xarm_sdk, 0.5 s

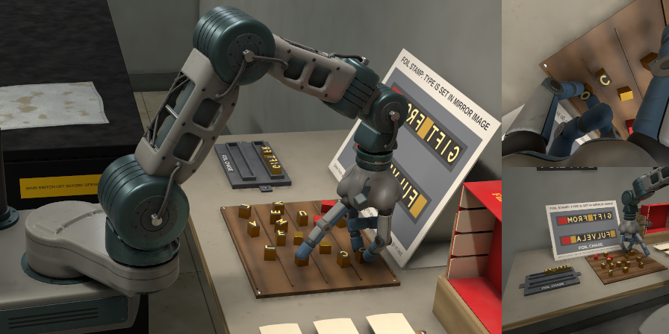R 555 -77 27, 0 0 -100, -19 98 0, 12, tips 0 -16 158, 125 0 137, 0 14 159, 24 0 98. Base. Camera -18 -1222 758, 27 86 -42, 96 -28 5
arm.set_servo_cartesian([555.0, -77.1, 27.5, -180.0, 0.0, -169.1])
arm.set_gripper_position(61)
arm.move_thumb(0.0, -16.5, 158.4)
arm.move_index(124.8, 0.0, 136.7)
arm.move_middle(0.0, 14.1, 159.0)
arm.move_ring(23.5, 0.0, 98.4)
base.move(0.0, 0.0, 0.0)

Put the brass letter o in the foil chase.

arm.set_servo_cartesian([555.1, -76.1, 50.3, -179.9, 0.0, -169.1])
arm.set_gripper_position(0)
arm.move_thumb(0.0, -10.6, 153.6)
arm.move_index(126.2, 0.0, 135.3)
arm.move_middle(0.0, 8.2, 154.1)
